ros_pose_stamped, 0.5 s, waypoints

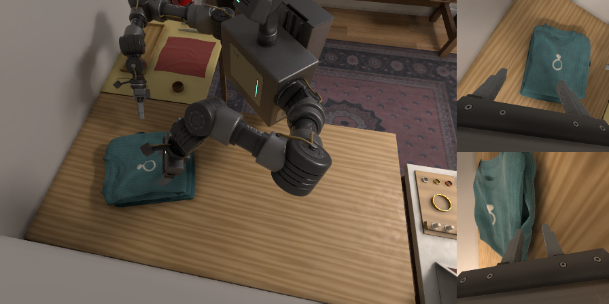R 549 -191 93, 40 57 -72, -2 -78 -63, 33. L 574 197 300, 49 -24 -84, -44 -90 1, 90. Base. Camera 553 583 1016, -22 -40 -89, -85 53 -3
right_pose: {position: {x: 0.5486, y: -0.1910, z: 0.0927}, orientation: {x: -0.923, y: 0.079, z: -0.188, w: 0.325}}
right_gripper: {position: 0.0333}
left_pose: {position: {x: 0.5738, y: 0.1966, z: 0.3002}, orientation: {x: 0.935, y: -0.215, z: 0.275, w: 0.067}}
left_gripper: {position: 0.0896}
base: {forward: 0.0000, left: 0.0000, turn_left: 0.000}

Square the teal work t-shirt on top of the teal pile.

right_pose: {position: {x: 0.5609, y: -0.1872, z: 0.0763}, orientation: {x: -0.899, y: 0.166, z: -0.168, w: 0.369}}
right_gripper: {position: 0.0243}
left_pose: {position: {x: 0.5735, y: 0.1966, z: 0.3001}, orientation: {x: 0.935, y: -0.215, z: 0.275, w: 0.067}}
base: {forward: 0.0002, left: 0.0000, turn_left: -0.001}
